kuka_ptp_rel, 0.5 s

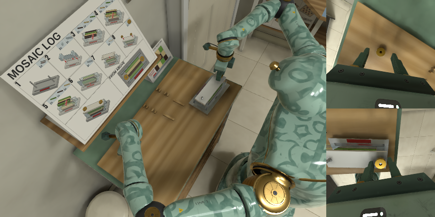R joints 117 52 -97 126 -116 106 -149, 429 -203 112, 0 0 -100, 16 -99 0, 39. L joints 117 50 -110 96 -120 88 36, 595 298 71, 21 7 -98, 25 -97 -2, 62. Torso joints 208. Base. Camera 248 451 972, 32 -38 -87, -84 -54 -7

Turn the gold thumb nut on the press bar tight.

R: PTP_REL {A1 -0.08, A2 -0.05, A3 -0.04, A4 -0.16, A5 -0.02, A6 -0.04, A7 -0.08}
R: GRIP(19.2)
